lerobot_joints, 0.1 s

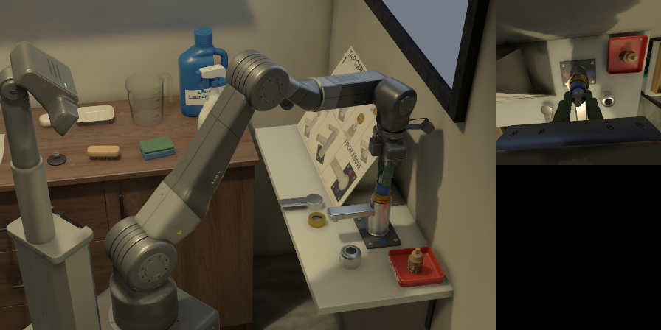R joints 18 49 53 0 78 -156, 646 -255 1037, 0 0 -100, -67 -75 0, 24. Torso joints 488. Base. Camera -775 -910 2183, 64 49 -59, 61 -79 1
{"j1.pos": 17.7, "j2.pos": 49.1, "j3.pos": 53.2, "j4.pos": 0.2, "j5.pos": 77.6, "j6.pos": -156.0, "grip.pos": 21, "t1.pos": 487.9, "forward.pos": 0.0, "left.pos": 0.0, "turn_left.pos": 0.0}

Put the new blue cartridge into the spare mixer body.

{"j1.pos": 17.7, "j2.pos": 49.5, "j3.pos": 53.6, "j4.pos": 0.2, "j5.pos": 76.8, "j6.pos": -156.0, "grip.pos": 0, "t1.pos": 487.9, "forward.pos": 0.0, "left.pos": 0.0, "turn_left.pos": 0.0}
